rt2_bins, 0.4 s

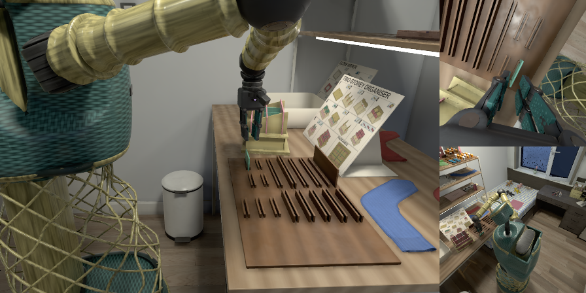R 573 -85 123, 0 0 -100, -100 -1 0, 22. Base. Camera 299 -1028 460, 17 91 -37, 98 -18 1

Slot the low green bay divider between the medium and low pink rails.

0 123 123 101 128 128 105 205 128 128 128
